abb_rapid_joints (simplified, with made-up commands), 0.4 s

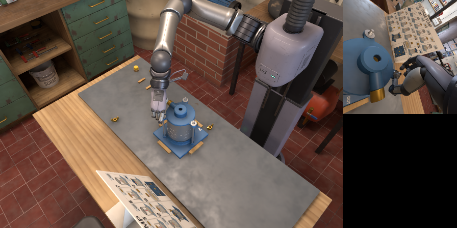R joints 126 56 50 103 -73 -41 -2, 532 -156 1014, 2 -2 -100, 77 64 0, 18, tips 15 18 91, 14 60 92, 5 37 59, -8 34 53. Torso joints 785. Base. Camera 883 305 1755, -41 -47 -78, -73 68 -3
MoveAbsJ [126.5,56.2,49.9,103.5,-73.4,-40.8,-1.8], v10, fine, tool0;
g_MoveTo 18.2;
Set_thumb [14.5,17.9,90.8];
Set_index [14.0,60.5,91.5];
Set_middle [5.4,36.9,59.2];
Set_ring [-8.5,34.2,53.0];
Set_torso [784.7];
Set_base [0.0,0.0,0.0];

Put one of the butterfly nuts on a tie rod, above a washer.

MoveAbsJ [127.8,56.3,50.5,103.4,-72.4,-42.4,-2.0], v20, fine, tool0;
Set_thumb [13.9,17.9,90.8];
Set_index [14.0,60.9,91.9];
Set_middle [5.4,36.5,61.9];
Set_ring [-8.5,33.6,55.5];
Set_base [-0.1,-0.1,0.0];
